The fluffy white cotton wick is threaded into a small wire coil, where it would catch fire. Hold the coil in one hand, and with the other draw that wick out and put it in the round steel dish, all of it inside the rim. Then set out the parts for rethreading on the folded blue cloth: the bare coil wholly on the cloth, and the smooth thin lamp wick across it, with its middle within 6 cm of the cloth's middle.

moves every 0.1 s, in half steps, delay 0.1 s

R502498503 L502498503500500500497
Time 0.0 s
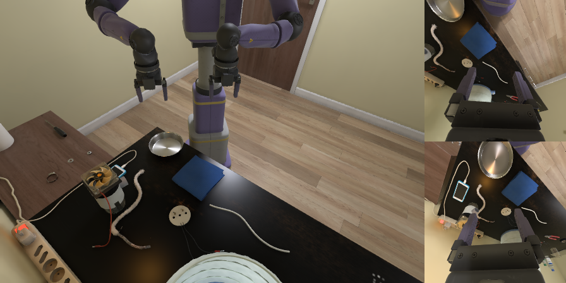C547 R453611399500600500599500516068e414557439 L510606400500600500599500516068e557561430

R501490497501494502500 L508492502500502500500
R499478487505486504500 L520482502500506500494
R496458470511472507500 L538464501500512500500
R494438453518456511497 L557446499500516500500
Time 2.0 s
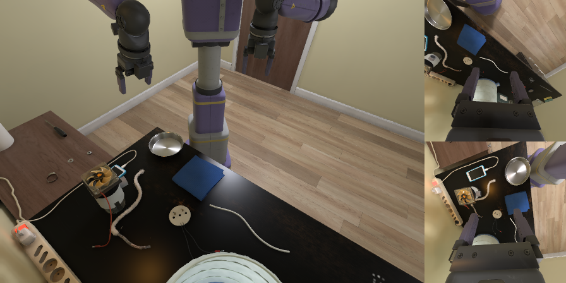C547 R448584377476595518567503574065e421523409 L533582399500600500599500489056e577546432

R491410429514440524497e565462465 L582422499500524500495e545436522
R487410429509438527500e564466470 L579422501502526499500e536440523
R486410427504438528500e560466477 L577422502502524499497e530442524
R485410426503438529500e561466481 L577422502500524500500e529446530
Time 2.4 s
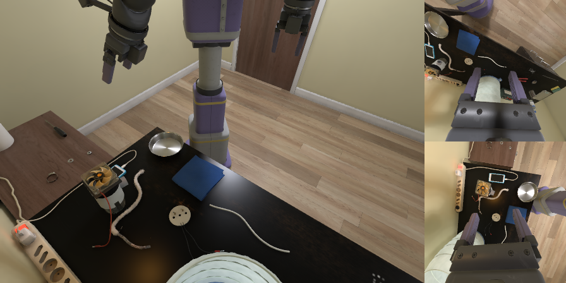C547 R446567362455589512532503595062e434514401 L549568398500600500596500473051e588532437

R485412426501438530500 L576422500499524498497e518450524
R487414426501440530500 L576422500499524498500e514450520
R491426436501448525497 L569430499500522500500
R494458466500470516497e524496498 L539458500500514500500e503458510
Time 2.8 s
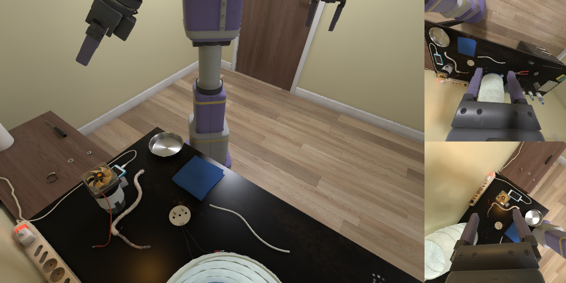C547 R443546343436576486482502598062e444505399 L568549397500600500589500455045e593520444

R496486493499490505497e514504496 L510486501e501456506
R495500503 Le498464504
Le496470500
Le495470499
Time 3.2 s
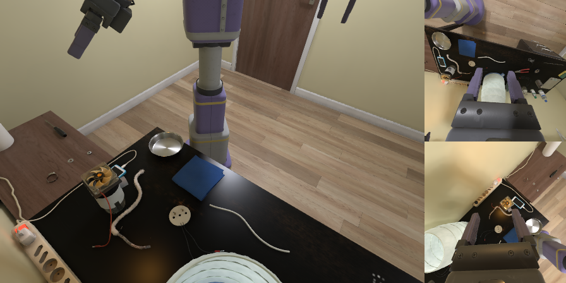C547 R443543340435573481473502596059e446504399 L571546397499600500587500451045e594512448

Le494466501
Le493468500
Le491466501
R496490498501494502500 L516480504500506500500
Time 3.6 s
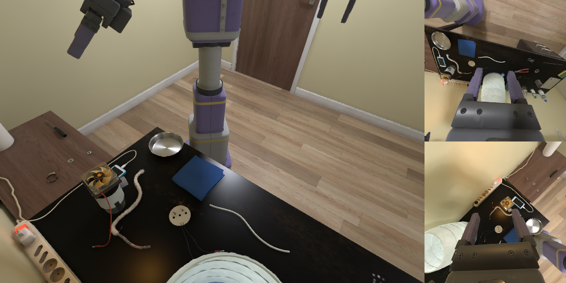C547 R443543340435573481473502596059e446504399 L571546397500600500587500451045e593506449

R494478485501486506500 L545452502500514500500
R496478486500486507500 L551448500500516500500
R500490496500492504500 L538462501499512498500
L520478502499506498500
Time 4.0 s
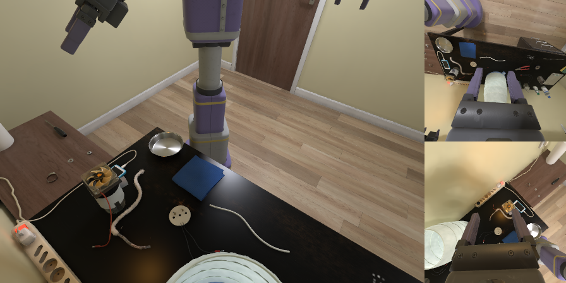C547 R443539336434571476466500594059e448504399 L580537397499600500582501443045e593502451

hold
L498496504
R495498507 L496498505502500499500
hold
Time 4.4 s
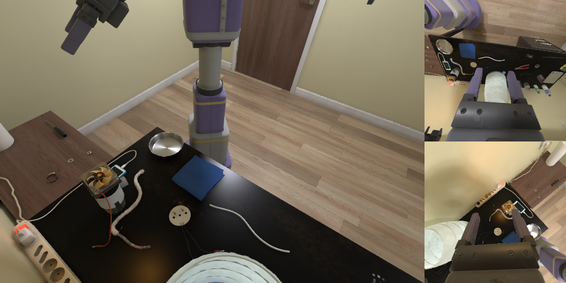C547 R443539336433570476465500594059e448504399 L582536397500600500581500442045e593501451

hold
hold
hold
R496500509 L496498505
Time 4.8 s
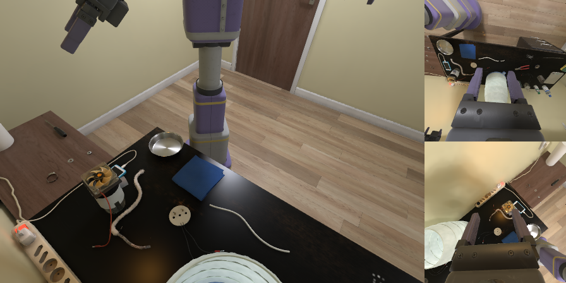C547 R443539337433570476465500594059e448504399 L582536397500600500581500442045e593501451

R494500510
hold
R497500506
hold
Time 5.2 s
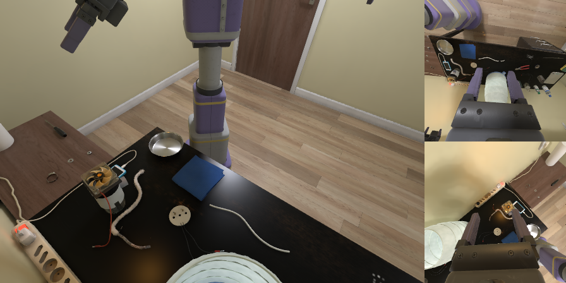C547 R442539337433570476465500594059e447503399 L582536397500600500581500442045e593501451

L498498504
R499502505 L498500504
R497506506 L498506504
R496512505e504526495 L498512504e494506494
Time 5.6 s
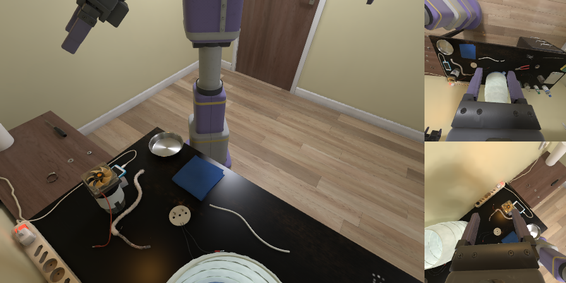C547 R443539337433570476465500594059e447503399 L582536397500600500581500442045e593501451

R496518505e504540495 L496518505e494514494
R496526505e506542494 L495524503e496524493
R498532504e507542496 L497530502e498530492
R499536505e504546495 L498536504e498534492
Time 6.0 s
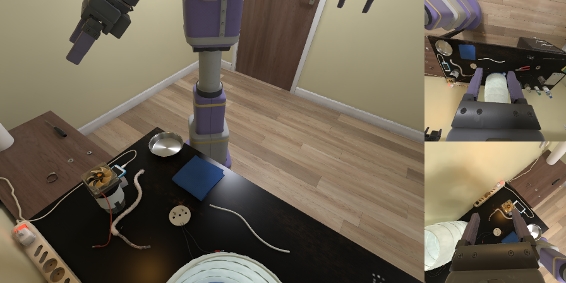C547 R442545337433571476465500594059e446510399 L581541397500600500581500442045e593505452

R499542505e504550495 L498542504e499538494
R497544506e504550495 L498542504e499538494
R496538505e505546497 L498536504e498536492
R496534505e507542496 L498532504e498534492
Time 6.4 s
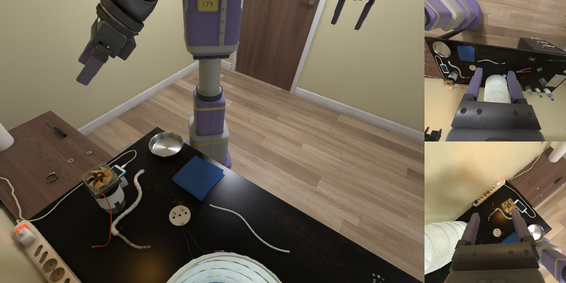C547 R442554337433570476465500594059e445520398 L582550397500600500581500442045e593513452

R497534506e507542496 L498534504e498532492
R499534505e507542496 L498534504e495532491
R498538504e509546495 L497536502e497538490
R498536504e507546496 L497536502e497538490
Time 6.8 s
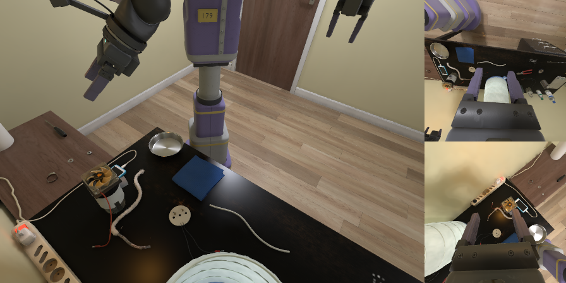C547 R442561337433571476465500594059e445528398 L582557397500600500581500442045e593521452

R499538505e507546496 L498538504e498538492
R499542505e507548496 L498538504e498540492
R498542504e506548494 L498540504e498540492
R498538504e506546494 L498538504e498538492
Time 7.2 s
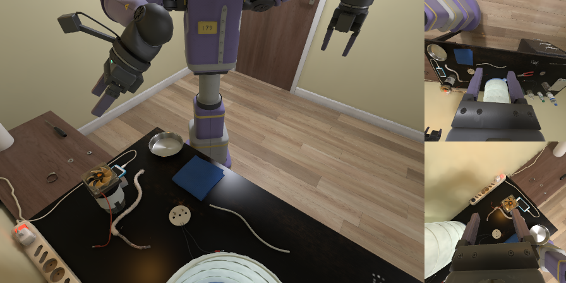C547 R442571337433571476465500594059e444538397 L581567397500600500581500442045e593530451

R497538506e504544495 L497538502e498538492
R497538506e505544497 L497536502e497538490
R498540504e506548494 L498540504e498540492
R498540504e506548494 L499540503e498540492
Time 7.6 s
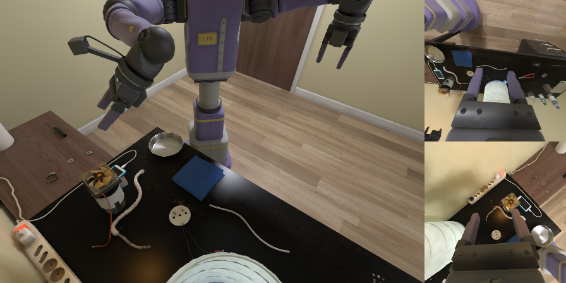C547 R442580337433571476465500594059e443548397 L581576397500600500581500442045e594539451

R498542504e504548495 L499542503e499542491
R498538504e504544495 L498536504e499538491
R498534504e507538496 L498532504e498534492
R499538505e506542494 L498538504e498538492
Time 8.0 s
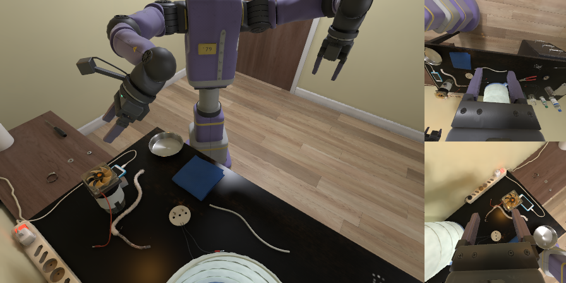C547 R442588337433570476465500594059e443558396 L582584397500600500581500442045e594548451

R499540505e504548495 L497540502e499542491
R498536504e504542495 L497534502e498536489
R498536504e506540494 L498534504e498534492
R498540504e504546495 L498540504e498540492
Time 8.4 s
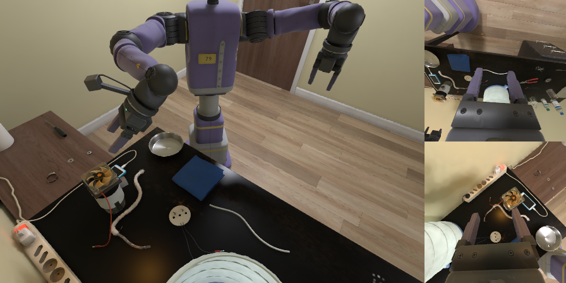C547 R442597337433570476465500594059e442567396 L581593397500600500581500442045e594557451

R498544504e503550494 L499544503e499544491
R498540504e503548494 L499540503e499542491
R498540504e503548494 L498540504e499540491
R499540505e503546494 L498538504e499540491
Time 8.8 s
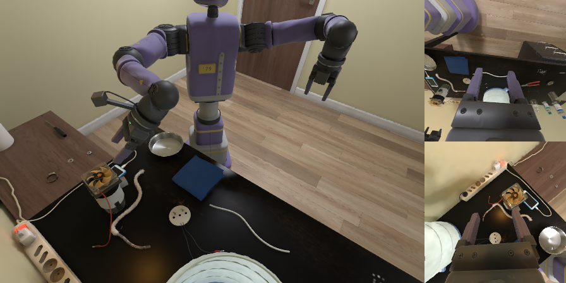C547 R442606337433571476465500594059e441577395 L582602397500600500581500442045e595567451

R498540504e503544494 L498538501e499540491
R498536504e503544494 L498536501e499538491
R498534504e503542494 L498532504e499536491
R498536504e503542494 L498534504e499536491
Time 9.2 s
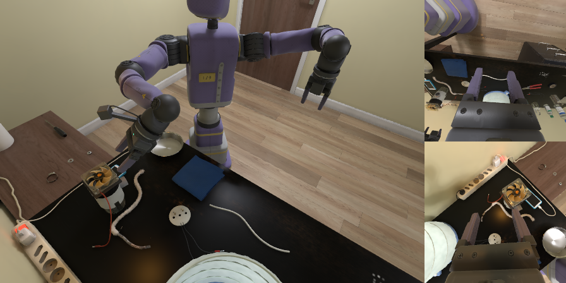C547 R442615337433571476465500594059e441586394 L582611397500600500581500442045e595576450

R498536504e503542494 L498536504e499538491
R499540503e503544494 L498540504e499540491
R499542503e503548494 L498542501e499542491
R498542504e502552492 L498542501e501544490
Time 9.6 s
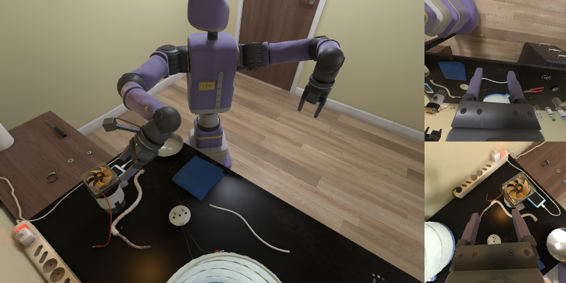C547 R442622337433571476465500594059e440595394 L581618397500600500581500442045e596585450

R498538504e503546494 L498536504e499540491
R498540504e501546495 L498538504e499542491
R499538505e500546493 L498540504e501544490
R499534505e501540495 L499536503e499540491
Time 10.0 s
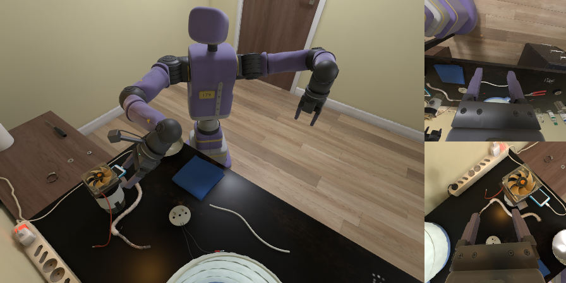C547 R442633337433571476465500594059e439606393 L581629397500600500581500442045e596595450

R498530504e503534494 L499528503e498538489
R498524504e503526494 L498522504e498530489
R499516503e504516495 L498514504e499518491
R498508504e505510497 L498508504e499508494
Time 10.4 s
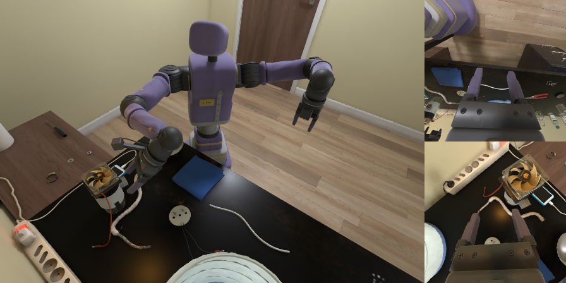C547 R442638337433571476465500594059e438613392 L581634397500600500581500442045e597603449

hold
hold
hold
hold
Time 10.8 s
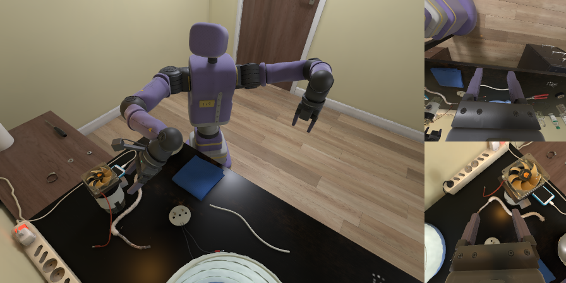C547 R442639337433571476465500594059e437614392 L581635397500600500581500442045e597605449

R499506503 L498504501
R499516503e504516495 L498516501e499514491
R498532501e503530494 L498532501e501534490
R498544501e500538493 L498544501e502544492
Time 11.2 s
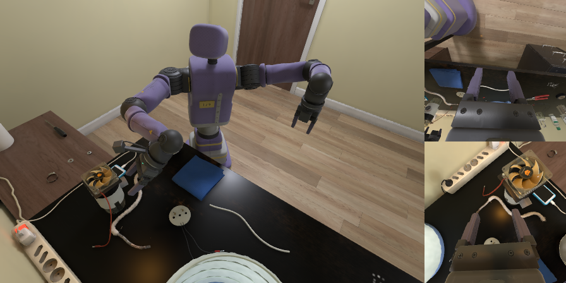C547 R442642337433570476465500594059e437616392 L581638397500600500581500442045e597606449

R499554503e499542494 L499552503e503546494
R499544503e500536493 L499544503e502542492
R498536504e500532493 L499536503e501538490
R498536504e500532493 L498534504e499536491
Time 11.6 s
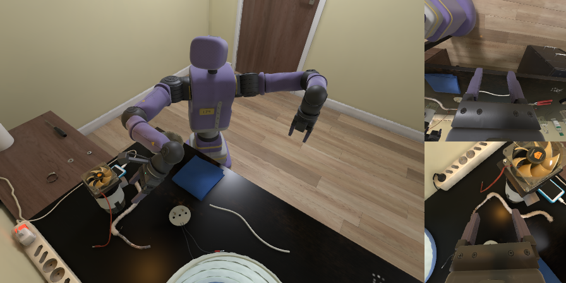C547 R442652337433570476465500594059e436624391 L582648397500600500581500442045e598616449

R499538503e502536492 L498536504e501540490
R499534503e502534492 L498534501e501538490
R498532504e500530493 L498534501e501536490
R498532504e500530493 L498532504e499536491
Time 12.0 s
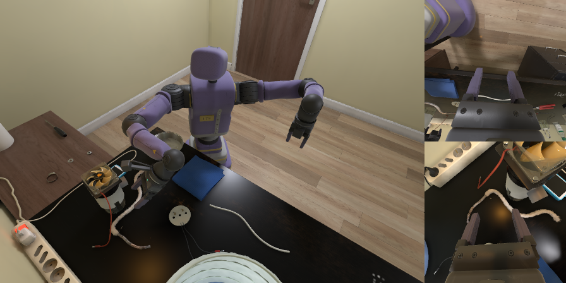C547 R442660337433570476465500594059e435631390 L581656397500600500581500442045e598625448

R498526504e500530493 L498526504e499538491
R498514504e501522495 L499514503e499526491
hold
R500498504 L498498504
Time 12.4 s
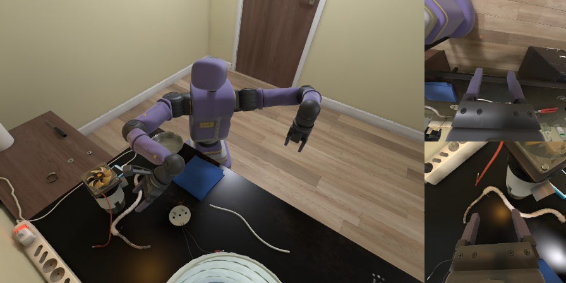C547 R442665337433571476465500594059e434637389 L581661397500600500581500442045e599633448

hold
hold
hold
R496506493 L499500503
